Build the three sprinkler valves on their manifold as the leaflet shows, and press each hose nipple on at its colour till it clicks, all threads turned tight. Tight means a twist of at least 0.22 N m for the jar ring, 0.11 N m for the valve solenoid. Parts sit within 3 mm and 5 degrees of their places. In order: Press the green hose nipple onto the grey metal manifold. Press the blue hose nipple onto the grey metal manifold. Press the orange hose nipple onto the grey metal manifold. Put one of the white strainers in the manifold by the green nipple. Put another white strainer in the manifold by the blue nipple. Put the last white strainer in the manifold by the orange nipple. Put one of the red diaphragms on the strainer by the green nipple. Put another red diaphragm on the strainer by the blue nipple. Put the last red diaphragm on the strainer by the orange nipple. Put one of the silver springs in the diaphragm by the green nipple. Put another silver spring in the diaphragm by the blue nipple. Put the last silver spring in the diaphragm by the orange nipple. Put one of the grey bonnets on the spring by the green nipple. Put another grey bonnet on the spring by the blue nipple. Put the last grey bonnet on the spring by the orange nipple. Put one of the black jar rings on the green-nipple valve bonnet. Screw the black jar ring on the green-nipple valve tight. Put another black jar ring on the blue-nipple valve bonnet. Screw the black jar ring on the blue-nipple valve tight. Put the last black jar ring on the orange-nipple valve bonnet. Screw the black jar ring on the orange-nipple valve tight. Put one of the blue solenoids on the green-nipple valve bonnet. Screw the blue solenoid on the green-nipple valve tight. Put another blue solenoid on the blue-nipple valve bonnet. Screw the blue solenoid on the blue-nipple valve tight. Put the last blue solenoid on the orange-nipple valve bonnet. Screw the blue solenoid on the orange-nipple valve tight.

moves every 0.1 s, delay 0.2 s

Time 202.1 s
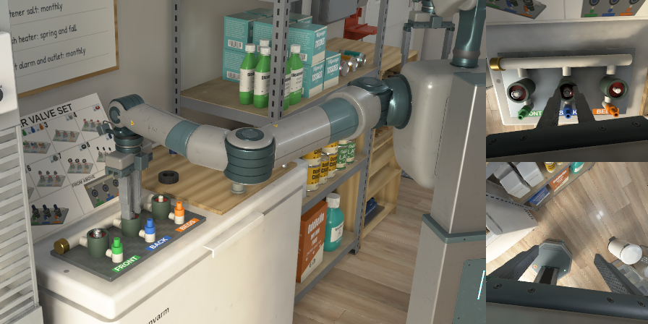C523 R650636767500600500598500522128e732591762 L437695612500600500545500589028e507632563

L503481501
L510474509500500500512e500495500
L521475523e500497500
Re499500500 L532482536500501500500e499490501
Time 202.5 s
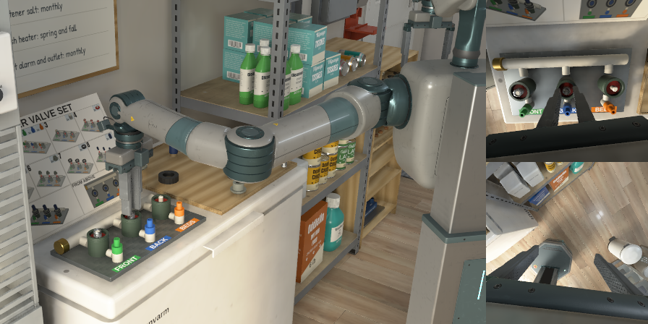C523 R650636767500600500598500522128e732590762 L438690613500600500546500589036e507631563

L539490544e498484500
L542496547
L543499548500501499500
L543500549
